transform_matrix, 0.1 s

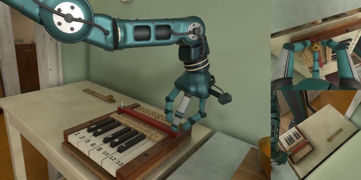R 602 211 94, -25 -4 -97, -95 -17 25, 35, tips 0 -26 152, 22 13 153, -23 13 152. Base. Camera 513 -300 358, -6 94 -33, 99 8 6
matrix: 0.175 -0.952 -0.251 0.602 -0.985 -0.170 -0.042 0.211 -0.003 0.255 -0.967 0.094; gripper: 0.035; thumb: 0.000 -0.026 0.152; index: 0.022 0.013 0.153; middle: -0.023 0.013 0.152
base: 0.000 0.000 0.000

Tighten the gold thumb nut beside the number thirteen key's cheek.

matrix: 0.175 -0.952 -0.252 0.601 -0.985 -0.170 -0.042 0.211 -0.002 0.255 -0.967 0.094; gripper: 0.034; thumb: 0.000 -0.024 0.152; index: 0.020 0.012 0.153; middle: -0.020 0.012 0.152
